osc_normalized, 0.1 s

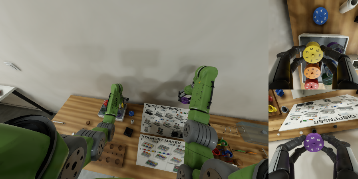R 533 -301 320, 1 0 -100, 13 99 0, 39, tips 19 -26 146, 18 29 146, -18 29 146, -18 -26 146. L 531 218 99, 0 0 -100, -100 3 0, 37, tips 19 25 145, 18 -27 146, -18 -29 145, -18 27 146. Base. Camera 111 12 882, 63 10 -77, 16 -99 0

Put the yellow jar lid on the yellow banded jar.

[0.000, 0.000, 0.000, 0.000, 0.000, 0.000, 0.62, 0.000, 0.000, 0.000, 0.000, 0.000, 0.000, 0.000, 0.000, 0.000, 0.000, 0.000, 0.000, 0.000, 0.000, 0.000, 0.000, 0.000, 0.000, 0.65, 0.001, 0.031, 0.018, 0.000, -0.044, 0.031, -0.019, -0.042, 0.036, -0.019, 0.044, 0.037, 0.000, 0.000, 0.000]
